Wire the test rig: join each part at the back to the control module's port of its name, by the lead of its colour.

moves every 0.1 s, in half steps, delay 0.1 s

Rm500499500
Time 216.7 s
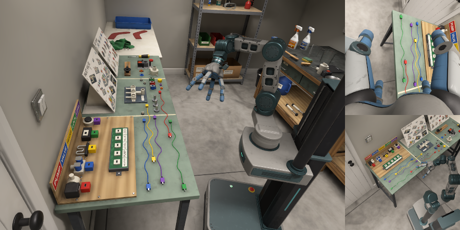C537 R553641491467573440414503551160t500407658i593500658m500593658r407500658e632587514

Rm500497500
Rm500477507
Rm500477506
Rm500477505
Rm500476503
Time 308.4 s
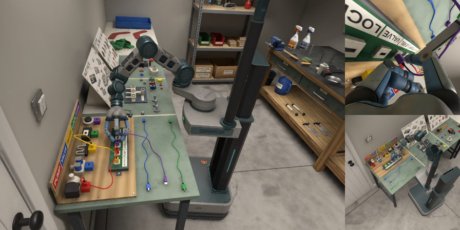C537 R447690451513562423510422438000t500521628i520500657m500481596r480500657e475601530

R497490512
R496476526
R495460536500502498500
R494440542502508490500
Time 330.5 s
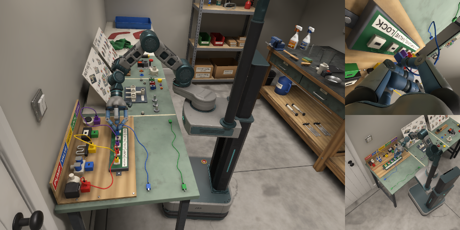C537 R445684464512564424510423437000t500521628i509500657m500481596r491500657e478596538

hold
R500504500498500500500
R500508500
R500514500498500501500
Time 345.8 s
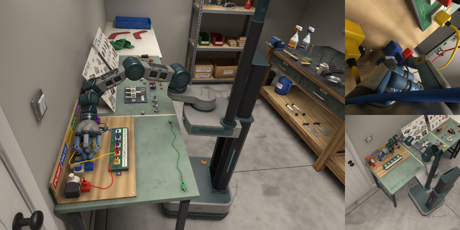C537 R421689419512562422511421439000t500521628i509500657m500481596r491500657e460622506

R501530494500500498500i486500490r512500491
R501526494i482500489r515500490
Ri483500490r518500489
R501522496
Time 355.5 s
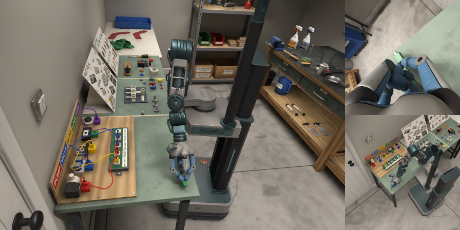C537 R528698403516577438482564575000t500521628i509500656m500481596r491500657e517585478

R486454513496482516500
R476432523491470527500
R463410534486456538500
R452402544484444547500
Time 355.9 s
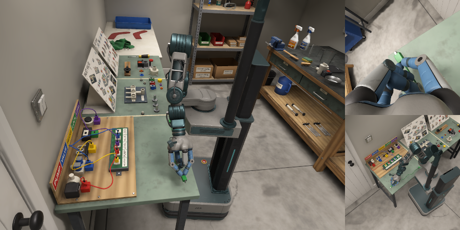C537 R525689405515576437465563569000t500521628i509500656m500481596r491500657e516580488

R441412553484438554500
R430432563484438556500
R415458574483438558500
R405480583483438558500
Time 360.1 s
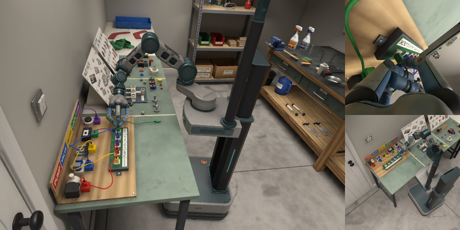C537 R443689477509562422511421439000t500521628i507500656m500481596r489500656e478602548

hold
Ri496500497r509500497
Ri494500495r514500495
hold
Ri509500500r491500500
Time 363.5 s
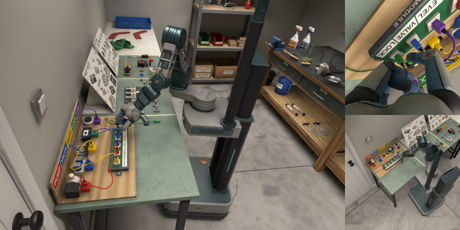C537 R444690474435575487426434486000t500521628i526500657m500481596r474500658e509581512

hold
hold
hold
Ri491500501r509500501
Ri481500492r519500491
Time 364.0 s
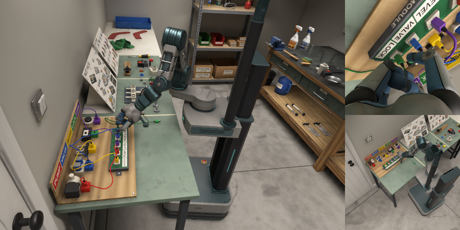C537 R444690474434574489427433488000t500521628i526500657m500481596r474500658e509582509

Ri481500491r520500490
Ri480500489r520500489
Ri482500488r517500489
Ri482500487r517500488
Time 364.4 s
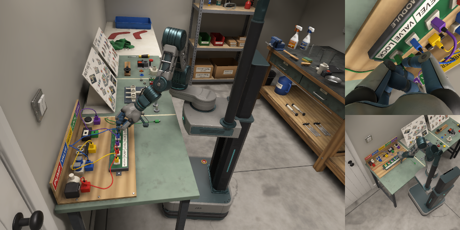C537 R444690474434574489427433488000t500521628i510500652m500481596r490500651e509582509

Rr518500487
Ri482500488r517500488
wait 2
R500498500
R500496500
R500494500
R500492500
R500490500
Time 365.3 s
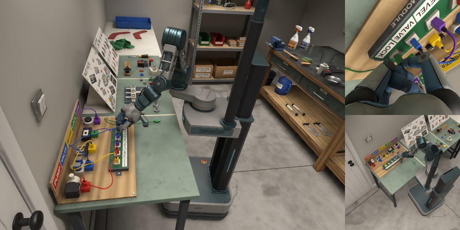C537 R444690474434575489426434488000t500521628i510500652m500481596r490500651e509582509

R500486500
R500482500
R502480500
R504480501
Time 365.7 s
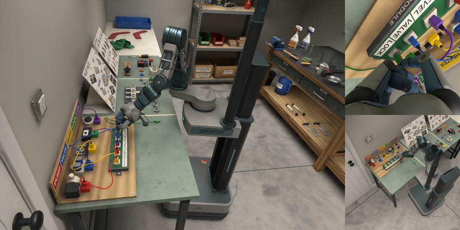C537 R443688474434574489427433488000t500521628i510500652m500481596r490500652e510581510

R504484501
R500490500
hold
R500500500
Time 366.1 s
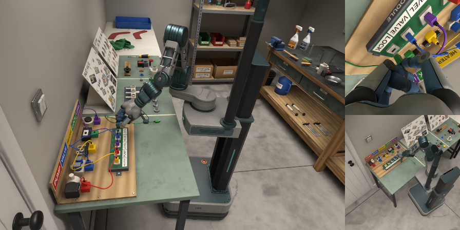C537 R444685474434574489427433488000t500521628i510500652m500481596r490500652e511579513

hold
hold
R500490500
R498474500
R494446499
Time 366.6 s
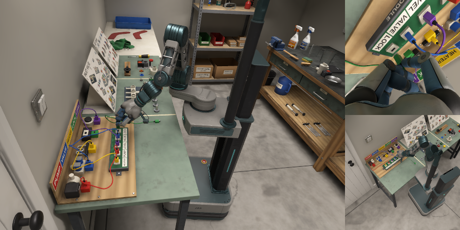C537 R444682474434574489427433488000t500521628i510500652m500481596r490500652e512578515

R486422499
R476400498500500502500
R464392495
R444406492
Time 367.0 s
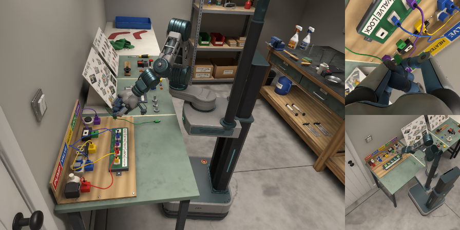C537 R440666474434574488427433488000t500521628i510500652m500481596r490500652e515575524

R424436489501500502500
R412482488
R415522487
R432560491499498504500
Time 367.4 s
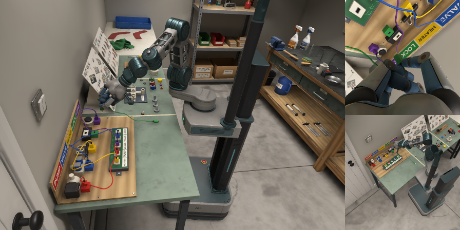C537 R424656472433574489427432488000t500521628i510500652m500481596r490500652e512575525

R454586495
R472600497
R483602496
R490588498
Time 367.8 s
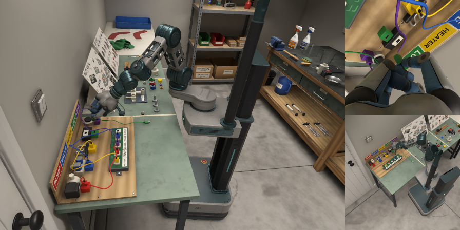C537 R415674470432573489428431487000t500521628i510500652m500481596r490500652e502581515

R496568499
R500542500500500502500
R502522500
R502508500
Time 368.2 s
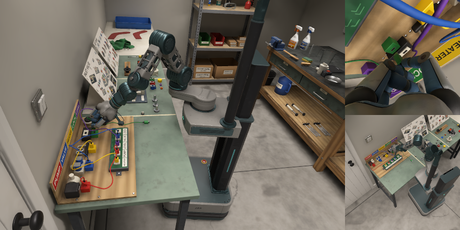C537 R413686470432572489429431487000t500521628i510500652m500481596r490500652e495586508

hold
R500500500
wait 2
R500504500500498500500
R500508500
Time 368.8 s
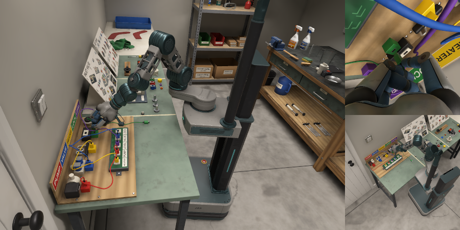C537 R414686470432572488429431487000t500521628i510500652m500481596r490500652e495587507

R500512500500498498500
R500512500
R500512500500498500500
R500514500
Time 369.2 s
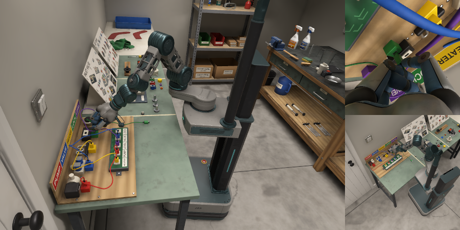C537 R414689470432573488429431486000t500521628i510500652m500481596r490500652e494588507

R500516500
R498518500
R498522500
R500524502
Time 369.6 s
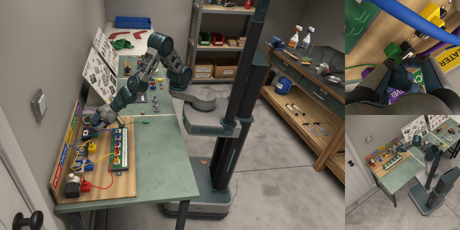C537 R413690470432572487429430486000t500521628i510500652m500481596r490500651e493589506

R501526502
R500520500e496514499
hold
hold
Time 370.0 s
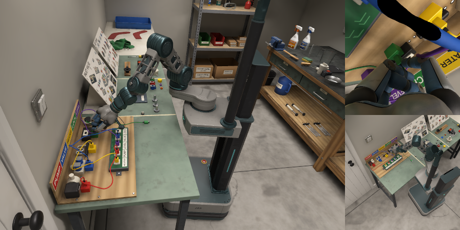C537 R413692470431572487430430486000t500521628i510500651m500481596r490500651e492590506

R500512500
R502506500
R502504500
hold
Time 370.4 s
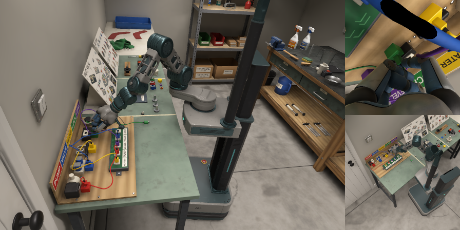C537 R413691470432572487429431486000t500521628i510500651m500481596r490500651e493590506

hold
Ri509500499r491500499
hold
hold
Ri510500500r489500500
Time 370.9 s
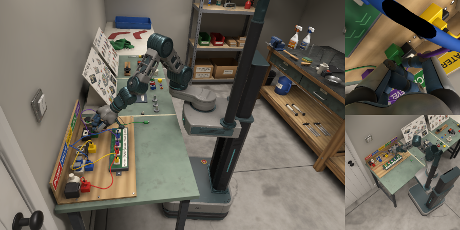C537 R413692470432572487429431486000t500521628i515500650m500481596r484500650e493590506

Ri506500505r494500505
Ri500500504m500495502r502500503
Ri495500502r507500502
Ri497500502r505500502
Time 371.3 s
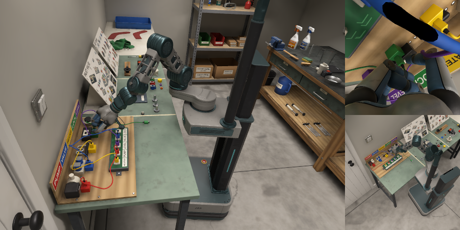C537 R414692470432573487429431486000t500521628i521500654m500481596r479500653e493590506

Ri500500503r501500503
Rr498500504
Rr498500503
hold
Ri500500501
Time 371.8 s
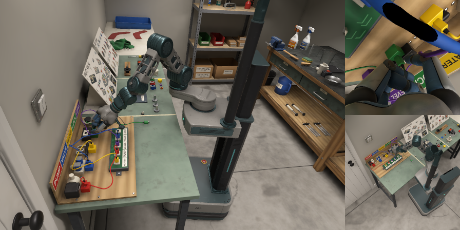C537 R414692470432573487429431486000t500522628i520500657m500481596r480500657e493590506

R502498500
R506494501
R516482504
R525468506
R533446506501500496500
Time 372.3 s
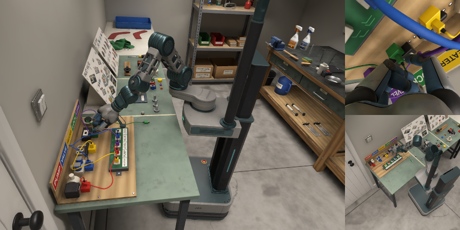C537 R416689470432573487429431486000t500521628i520500658m500481596r480500657e494589507

R535424507504500491500
R530404505509500480500
R520390503512500468500
R513390505513502456500
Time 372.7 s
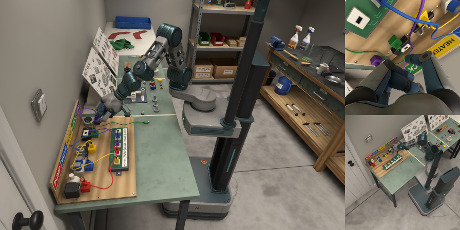C537 R423670472442581491421442482000t500521628i520500658m500481596r480500657e505579518

R515404512514502446500
R529436526513500441500
R545476540511500441500
R560518555511500441500
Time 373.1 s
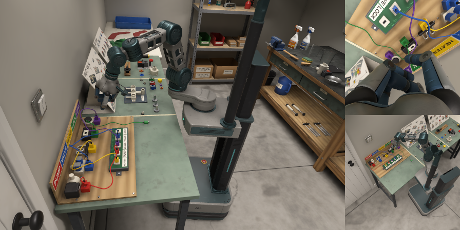C537 R429657476473596498406473479000t500521628i520500658m500481596r480500657e503578519

R568550565511500439500
R570574567512500437500
R568586565512500437500
R565592560509500438500
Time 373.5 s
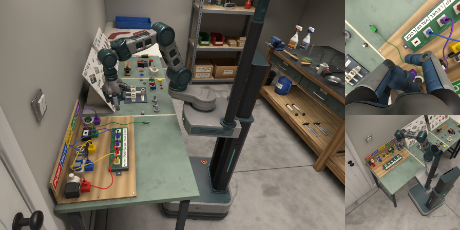C537 R446670490521598508405522479000t500521628i520500658m500481596r480500657e491583520

R562596555508500442500
R556590549507500448500
R544576540506500458500
R530556526505500472500
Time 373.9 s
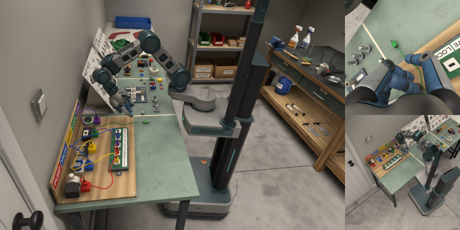C537 R457686500552585512417553481000t500521628i520500658m500481596r480500657e479591519

R517536515502500484500
R507518506
R501508502
hold
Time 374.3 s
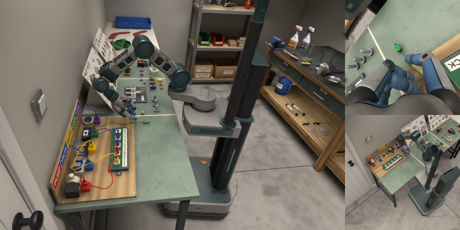C537 R461693503560579514423562482000t500521628i520500658m500481596r480500657e472597518

hold
hold
R508504502
R517510504500498502500
R530520505499498506500
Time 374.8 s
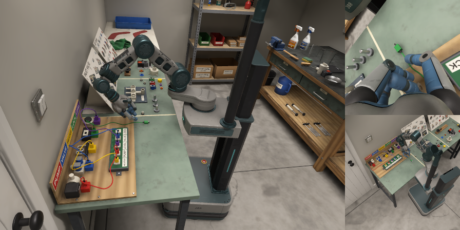C537 R462694503560579514423561482000t500521628i520500658m500481596r480500657e472597518

R537528507498498508500
R539532508500500508500
R535532509
R523526506500500502500
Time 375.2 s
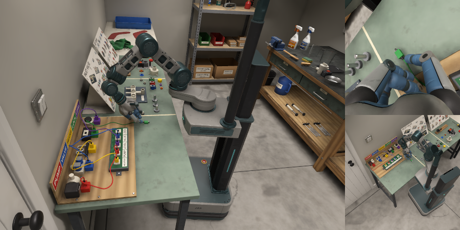C537 R469700504556582514421558481000t500521628i520500658m500481596r480500657e476595519

R514520503e502506507
R506514501
R504508501
hold
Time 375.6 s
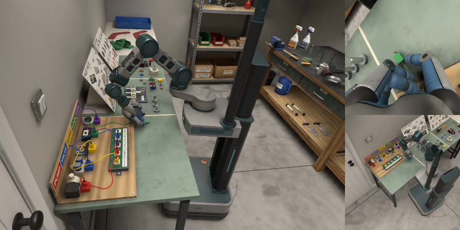C537 R472704505556582514420557481000t500521628i520500658m500481596r480500657e476596520

hold
R500500500500500502500
hold
hold
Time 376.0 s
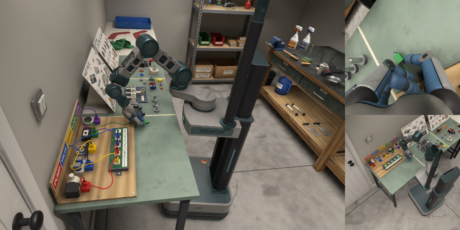C537 R472704505555582514420557480000t500521628i520500658m500481596r480500657e477596520

hold
Ri489500498r511500498
hold
Ri488500497r511500498
Ri492500498r508500498
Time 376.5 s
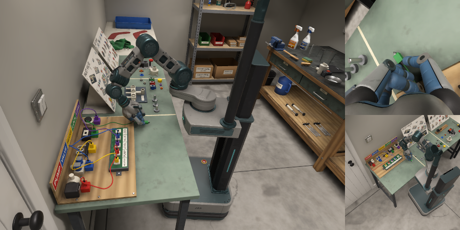C537 R472704505555582514420557480000t500521628i512500656m500481596r488500656e477596520

Ri492500497r507500498
Ri488500496r511500496
Ri486500494r514500494
Ri485500493r515500493
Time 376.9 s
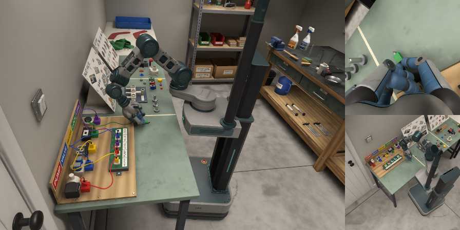C537 R472704505555582514420557480000t500521628i509500657m500481596r490500657e477596520

Ri482500489r518500490
Ri481500488r519500488
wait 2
R500492500
R500482500
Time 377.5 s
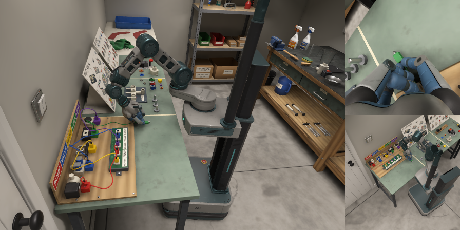C537 R472704505555582514420557480000t500521628i509500657m500481596r491500658e477596520

R500472500
R500468500
R500478500
hold
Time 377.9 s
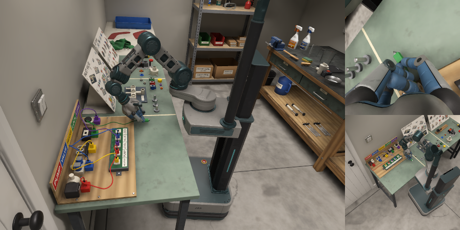C537 R472699505555583514420556480000t500521628i509500657m500481596r491500658e479593521

R500498502
hold
hold
hold
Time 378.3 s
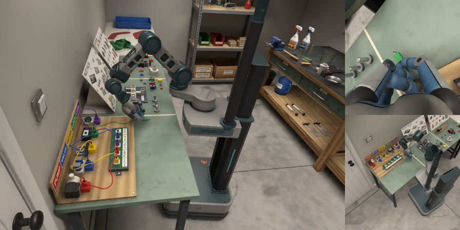C537 R472698505555582514420557480000t500521628i509500657m500481596r491500658e479593521

R500492498498498501500
R499482496494496507500
R494466492485492519500
R489452487473486532500
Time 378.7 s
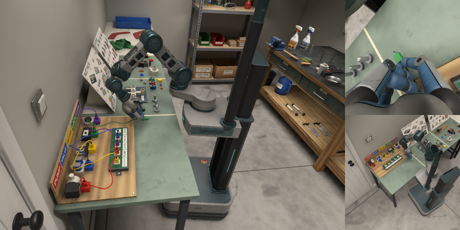C537 R472695505552585512418553477000t500521628i509500657m500481596r491500658e481591522

R484440482463476546500
R479434478459468558500
R474432473457462565500
R472438470461456566500
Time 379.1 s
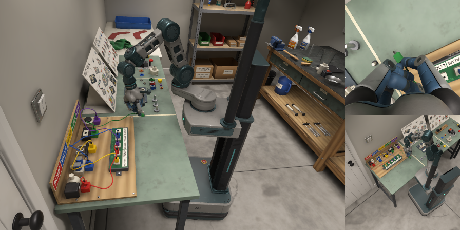C537 R467683500517598494413512452000t500521628i509500657m500481596r491500658e501579533

R467450467465450565500
R460466461467446564500
R452482455470440561500
R446496451474434555500
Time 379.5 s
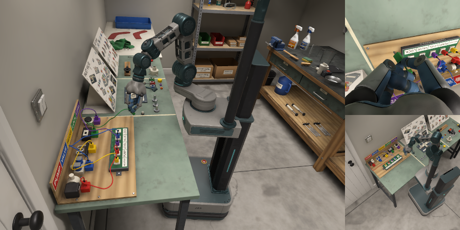C537 R457673490476590464450457425000t500521628i509500657m500481596r491500658e521574547

R446508451475426543500
R447518456472422528500
R452530463467428506500
R457538473466436487500
